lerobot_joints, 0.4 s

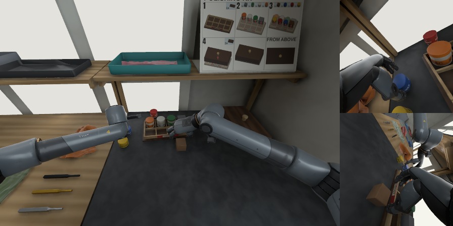R joints 48 51 -51 112 73 -53 -37, 571 -25 82, 36 6 -93, -4 100 5, 66, tips 17 5 124, 27 88 125, 6 89 124, -13 40 67. L joints 49 67 -65 107 30 -70 89, 644 278 59, 9 4 -99, -90 -43 -10, 64, tips 16 -6 124, 27 -87 125, 6 -87 125, -13 -40 67. Torso joints 577. Base. Head 3 38. Camera 136 4 565, 79 4 -62, 5 -100 0
{"right_j1.pos": 47.7, "right_j2.pos": 50.7, "right_j3.pos": -50.9, "right_j4.pos": 112.2, "right_j5.pos": 73.3, "right_j6.pos": -52.7, "right_j7.pos": -37.4, "right_grip.pos": 69, "right_thumb_x.pos": 17.0, "right_thumb_y.pos": 5.1, "right_thumb_z.pos": 123.5, "right_index_x.pos": 27.3, "right_index_y.pos": 87.5, "right_index_z.pos": 124.7, "right_middle_x.pos": 5.6, "right_middle_y.pos": 88.6, "right_middle_z.pos": 124.3, "right_ring_x.pos": -13.1, "right_ring_y.pos": 40.2, "right_ring_z.pos": 66.5, "left_j1.pos": 48.9, "left_j2.pos": 67.0, "left_j3.pos": -64.6, "left_j4.pos": 106.8, "left_j5.pos": 30.3, "left_j6.pos": -70.1, "left_j7.pos": 88.6, "left_grip.pos": 67, "left_thumb_x.pos": 16.2, "left_thumb_y.pos": -6.1, "left_thumb_z.pos": 123.7, "left_index_x.pos": 27.2, "left_index_y.pos": -87.1, "left_index_z.pos": 124.7, "left_middle_x.pos": 5.6, "left_middle_y.pos": -86.9, "left_middle_z.pos": 124.7, "left_ring_x.pos": -13.1, "left_ring_y.pos": -40.2, "left_ring_z.pos": 66.6, "t1.pos": 577.2, "forward.pos": 0.0, "left.pos": 0.0, "turn_left.pos": 0.0, "pan.pos": 2.9, "tilt.pos": 38.1}

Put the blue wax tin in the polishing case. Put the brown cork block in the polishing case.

{"right_j1.pos": 46.3, "right_j2.pos": 52.5, "right_j3.pos": -50.5, "right_j4.pos": 113.6, "right_j5.pos": 76.0, "right_j6.pos": -52.3, "right_j7.pos": -42.7, "right_grip.pos": 70, "right_thumb_x.pos": 17.1, "right_thumb_y.pos": 5.2, "right_thumb_z.pos": 123.6, "right_index_x.pos": 27.3, "right_index_y.pos": 87.7, "right_index_z.pos": 124.7, "right_middle_x.pos": 5.6, "right_middle_y.pos": 88.6, "right_middle_z.pos": 124.3, "right_ring_x.pos": -13.1, "right_ring_y.pos": 40.2, "right_ring_z.pos": 66.6, "left_j1.pos": 47.4, "left_j2.pos": 65.4, "left_j3.pos": -65.5, "left_j4.pos": 104.9, "left_j5.pos": 27.8, "left_j6.pos": -68.7, "left_j7.pos": 89.7, "left_grip.pos": 67, "left_thumb_x.pos": 16.3, "left_thumb_y.pos": -6.0, "left_thumb_z.pos": 123.7, "left_index_x.pos": 27.8, "left_index_y.pos": -87.0, "left_index_z.pos": 124.7, "left_middle_x.pos": 5.6, "left_middle_y.pos": -87.1, "left_middle_z.pos": 124.7, "left_ring_x.pos": -13.3, "left_ring_y.pos": -40.3, "left_ring_z.pos": 66.1, "t1.pos": 577.2, "forward.pos": 0.0, "left.pos": 0.0, "turn_left.pos": 0.0, "pan.pos": 2.8, "tilt.pos": 38.1}
